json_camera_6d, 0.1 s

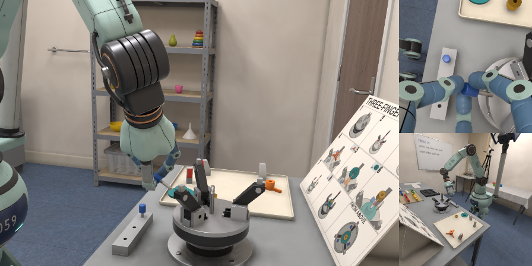R -84 80 678, 2 71 71, 85 36 -38, 9, tips 0 -10 145, 13 5 146, -13 5 146. Base. Camera 372, 4 -97 -24
{"arm": {"position": [-0.084, 0.080, 0.678], "rotation": [0.526, -0.607, 0.595, 0.850, 0.362, -0.382], "gripper": 0.009, "thumb": [0.000, -0.010, 0.145], "index": [0.013, 0.005, 0.146], "middle": [-0.013, 0.005, 0.146]}, "base": [0.000, 0.000, 0.000]}

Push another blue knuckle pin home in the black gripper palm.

{"arm": {"position": [-0.077, 0.079, 0.677], "rotation": [0.334, -0.587, 0.737, 0.942, 0.179, -0.284], "gripper": 0.000, "thumb": [0.000, -0.010, 0.145], "index": [0.006, 0.004, 0.143], "middle": [-0.007, 0.004, 0.143]}, "base": [0.000, 0.000, 0.000]}
